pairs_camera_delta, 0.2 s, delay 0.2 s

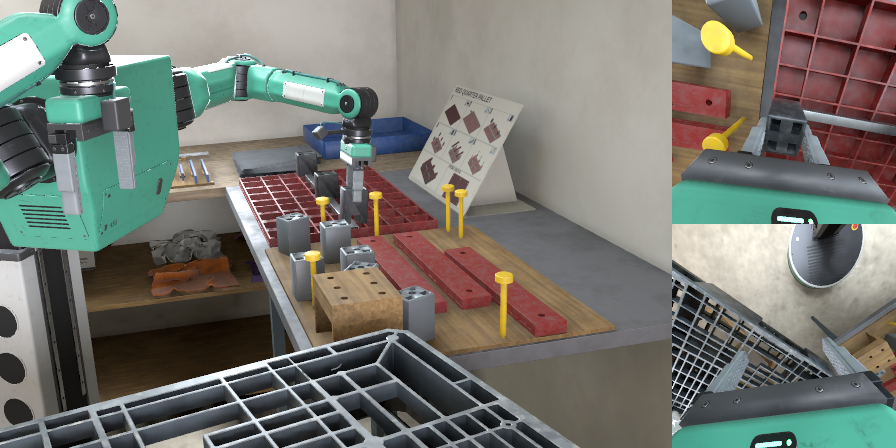R -288 -40 984, 4 95 29, 29 -29 91, 110. L 41 -68 1845, -4 97 23, -23 -23 95, 47. Base. Camera 576, -4 -95 -29

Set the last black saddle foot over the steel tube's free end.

R: position x=+0 y=+0 z=+0 rotation rx=+0.0 ry=+0.0 rz=-0.1 | L: position x=-2 y=+8 z=+2 rotation rx=-1.0 ry=-0.3 rz=+1.0 grip=-10 | base forward=+0 left=+0 turn_left=+0.0
